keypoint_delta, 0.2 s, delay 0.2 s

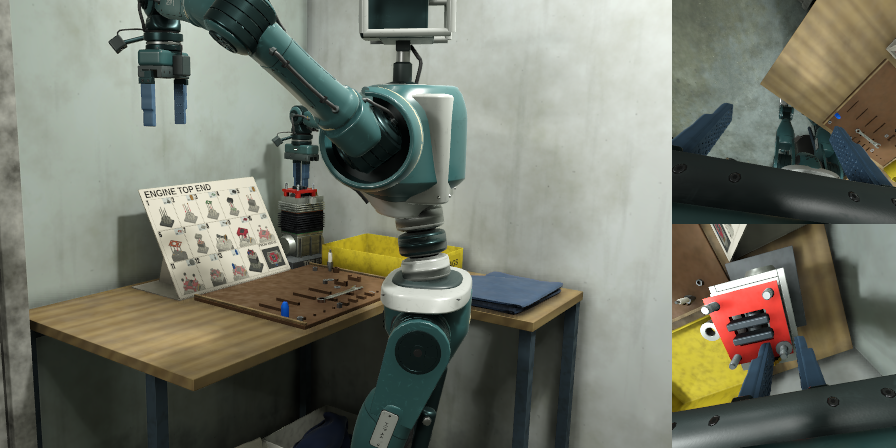R -104 271 2203, -1 100 0, -69 -1 72, 25. L -312 47 1325, 0 100 0, 24 0 97, 110. Base. Camera 1330, 0 18 98, 100 -2 0

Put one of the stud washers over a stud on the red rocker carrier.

R500496500504501496497501504 L500500500 B500500500
